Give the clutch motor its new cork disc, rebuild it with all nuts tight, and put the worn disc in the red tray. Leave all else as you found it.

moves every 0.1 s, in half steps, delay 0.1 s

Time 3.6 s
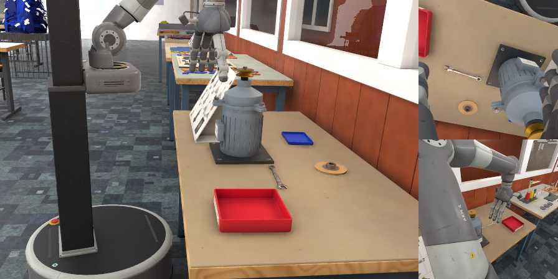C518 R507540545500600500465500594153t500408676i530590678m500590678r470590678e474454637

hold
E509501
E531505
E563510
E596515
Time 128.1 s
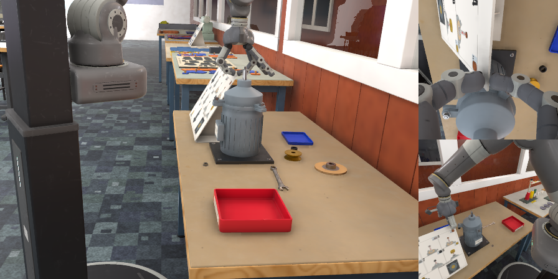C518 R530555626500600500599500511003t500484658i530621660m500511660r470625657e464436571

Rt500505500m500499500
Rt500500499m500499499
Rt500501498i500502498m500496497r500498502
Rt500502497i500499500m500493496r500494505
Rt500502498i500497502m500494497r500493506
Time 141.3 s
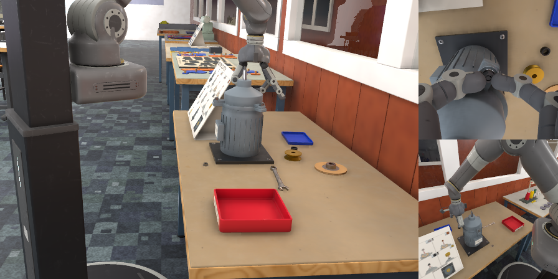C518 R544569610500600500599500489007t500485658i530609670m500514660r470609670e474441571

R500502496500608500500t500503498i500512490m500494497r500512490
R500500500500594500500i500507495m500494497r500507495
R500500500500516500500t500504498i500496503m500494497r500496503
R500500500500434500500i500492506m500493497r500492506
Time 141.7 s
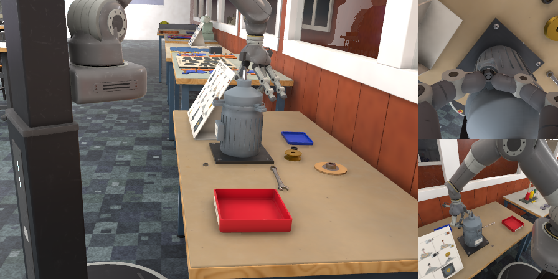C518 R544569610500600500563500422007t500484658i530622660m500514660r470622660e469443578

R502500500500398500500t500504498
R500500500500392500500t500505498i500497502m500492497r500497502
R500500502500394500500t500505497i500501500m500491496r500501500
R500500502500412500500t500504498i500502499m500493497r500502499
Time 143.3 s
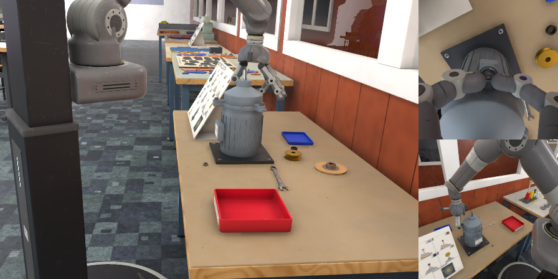C518 R544569610501600500597500476006t500485658i530611668m500514660r470611668e473441572

R500500502500486500500t500501499i500502499m500498499r500501499e500500500
R500500500500564500500t500499500i500505497m500501500r500505497
R498500502500598500500
R500500500502606500500t500501499i500516488m500499499r500516488
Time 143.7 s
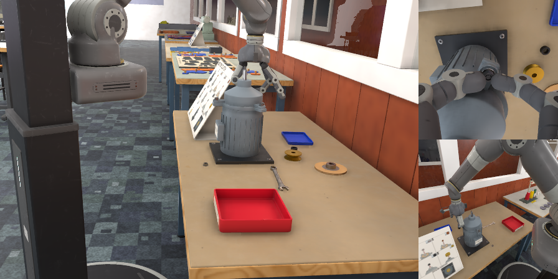C518 R544569610500600500599500489007t500485658i530609669m500514660r470608669e474441571

R500500498500602500500t500503499i500511492m500494498r500511492
R500500498500590500500t500504498i500503498m500494497r500503498
R500500500500554500500m500493497r500493505
Rt500505498i500493505
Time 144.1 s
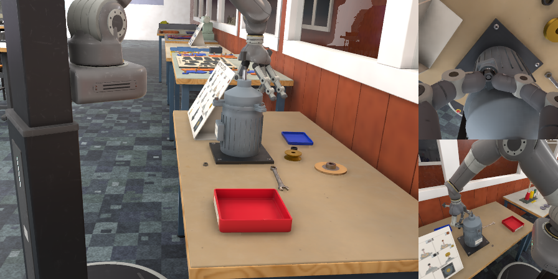C518 R544569610500600500564500423007t500484658i530620661m500514660r470620660e469443577

Ri500492506m500492496r500492506
Rt500505497i500492506r500492505
R500502500500492500500i500492505m500491496r500492505
R500502500500460500500i500493505m500492496r500492505
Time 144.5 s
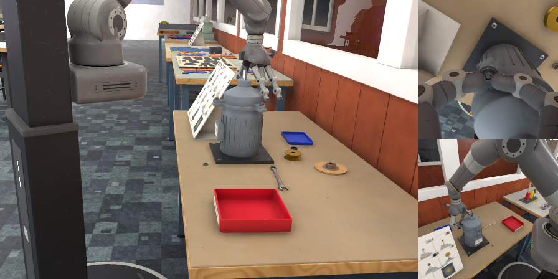C518 R544569610500600500558500419006t500485658i530612667m500514660r470613666e468443578

R500500500500424500500i500495503r500492505
R500500500500404500500i500495503r500492505
R500500500500398500500i500498501r500492504
R500500502500396500500i500498501r500492504
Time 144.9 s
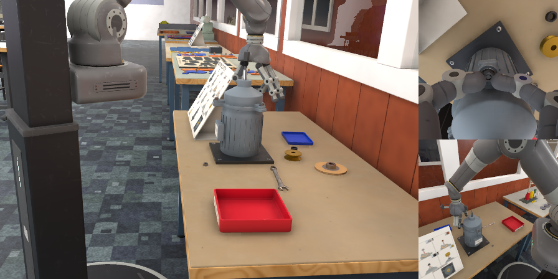C518 R544569610500600500590500457006t500485658i530604672m500514660r470603672e472441574

R500500502500410500500t500504498m500494497r500496502
R500500502500484500500t500501499m500498499r500502499e500500500
R500500500502562500500t500499500i500501500m500501500r500505498
R498502500502598500500m500502500
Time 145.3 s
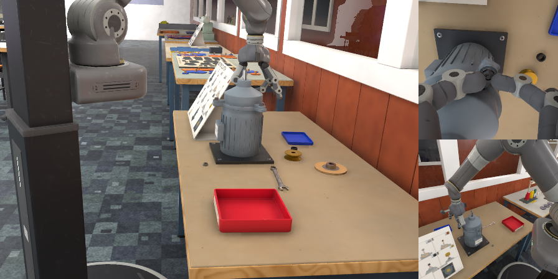C518 R544569610501600500600499507006t500485658i530603673m500514660r470597675e475440570

R498502500500608502500t500501500i500521484m500499500r500525483
R500500498500608502500t500503499i500518486m500495498r500521486
R500500500500592500500i500513490m500493497r500511492
R500500498500516500500t500504498i500498502r500497502
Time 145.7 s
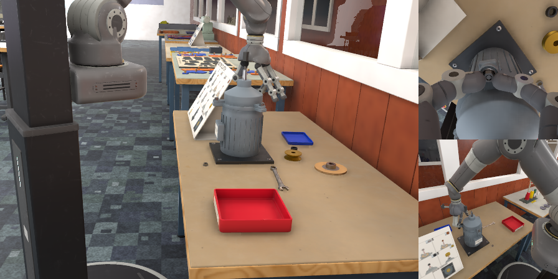C518 R544569610500600500581500442008t500484658i530612667m500515660r470612667e470443576

R500500500500434500500i500492506
R502500500500398500500m500493497r500492505
R502500500500392498500t500505497i500494505m500492496r500492505
R500500502500396498500i500492505r500492505
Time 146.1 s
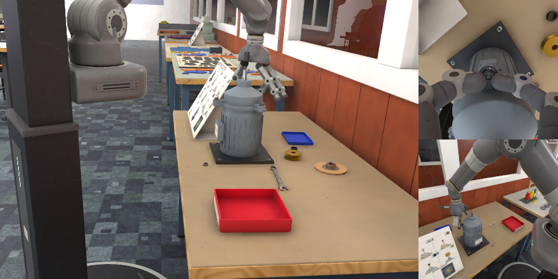C518 R544569610500600500590500456007t500485658i530613666m500514660r470614666e472442574

R500500502500410500500t500504498i500494504m500494497
R500500502500484500500t500501499i500499500m500498499r500501499
R500500500500564500500t500499500i500505497m500501500r500505497e482508524
R498500500500598500500r500505497
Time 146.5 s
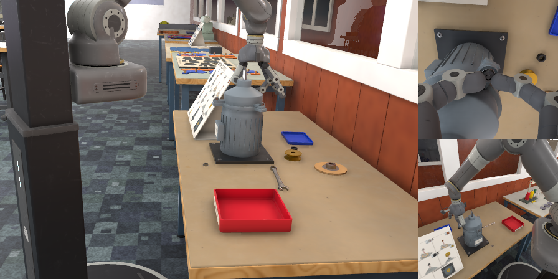C518 R544569610500600500600499507006t500485658i530607670m500514660r470607670e476440569

R500500500500606500500t500501500i500516488m500499500r500516488
R500502498500608500500t500503499i500510492m500495498r500511492
R500500500502594500500t500504498i500504497m500494497r500503498
R500500500500516500500i500496503m500493497r500493505
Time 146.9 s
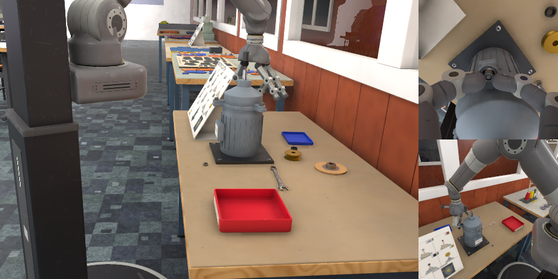C518 R544569610500600500581500442008t500484658i530618663m500515660r470617663e470443576

R500500498500434500500i500492506
R502500500500398500500t500505497i500492506m500492496r500492506
R502500500500392500500i500492506r500492505
R500500500500396500500i500492505m500492496r500492505
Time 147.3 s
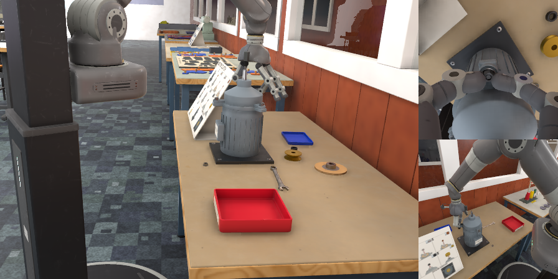C518 R544569610500600500590500456007t500485658i530614666m500514660r470613666e472441574

R500500500500410500500t500504498i500495503m500494497r500495503
R500500500500484500500t500501499i500501499m500498499r500502499
R500500500500564500500t500499500i500506496m500501500r500505497
R500500502500598500500r500505497
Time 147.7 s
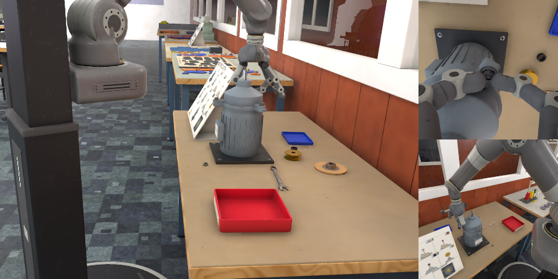C518 R544569610500600500599500512007t500485658i530607670m500514660r470606670e476440569

R500500500500606500500t500501500i500515488m500499500r500516488
R500502498500608500500t500503499i500510492m500495498r500512491e468516537
R500500500500592500500t500505498i500501499m500492497r500502499
R500500500500516500500t500506497i500492506m500492496r500492506
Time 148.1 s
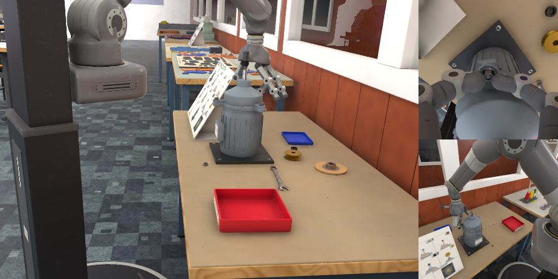C518 R544569610500600500575500434007t500484658i530620661m500514660r470620661e470443576

R500500500500434500500i500492506r500492506
R500500500500398500500i500492505r500492506
R500500500500394500500i500492505r500492505
R500500502500394500500i500492505r500492505
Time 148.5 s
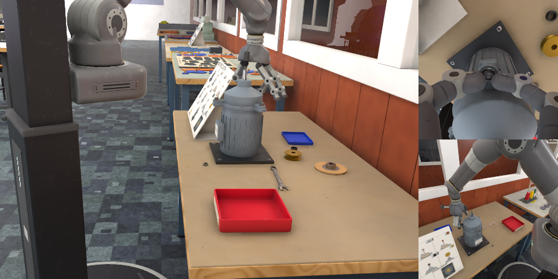C518 R544568610500600500590500456007t500485658i530612666m500514660r470613666e472442574

R500500502502410500500t500504498i500495503m500494497r500495503
R500500502502484500500t500501499i500501499m500498499r500502499
R500500502500564500500t500499500i500505497m500501500r500506497
R500500500500600500500m500502500r500505497
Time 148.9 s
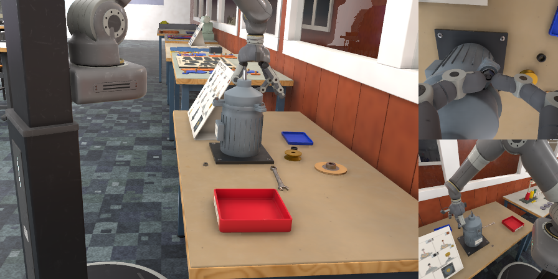C518 R544568610500600501599500512006t500485658i530605671m500514660r470606671e475440569

R498502500500606500500t500501499i500517488m500499499r500515488
R500502496500606500500t500503498i500512491m500495498r500511491
R500500498500592500500i500504497m500494498r500504497
R500500500500516500500t500504498i500494505m500494498r500494505
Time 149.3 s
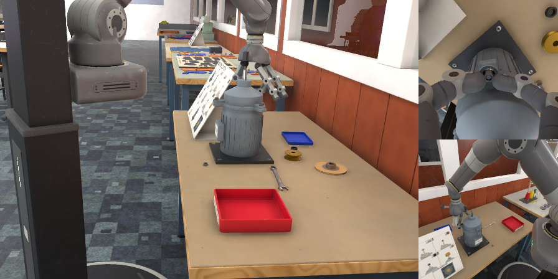C518 R544569610500600500575500434008t500484658i530620661m500515660r470619661e470442576

R502500500500434500500i500492506m500494497
R502500500500400500500t500505498i500492506m500493497r500492506
R502500500500394500500t500505497i500492505m500492496r500494504
R502500502500394500500i500492505r500494504
